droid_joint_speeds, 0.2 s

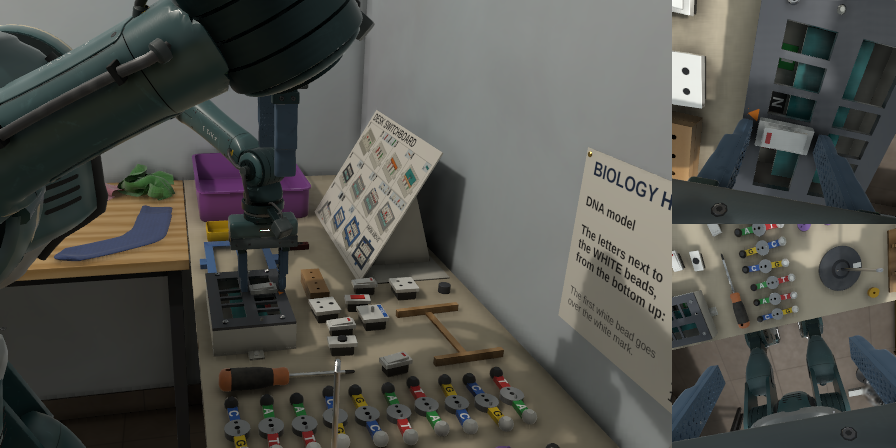R joints 120 25 -87 106 -59 97 -96, 349 -50 389, 0 0 -100, 0 -100 0, 110. L joints 88 64 -113 116 -102 69 -36, 380 287 67, 0 0 -100, -100 0 0, 55. Torso joints 407. Base. Camera 244 -726 562, 24 91 -35, 97 -24 4

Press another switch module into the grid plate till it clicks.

[0.00, 0.01, 0.00, 0.01, 0.00, 0.00, 0.01, 0.00, 0.07, 0.04, 0.04, 0.06, 0.06, 0.09, 0.00, 0.50, 0.000, 0.000, 0.000, 0.00]
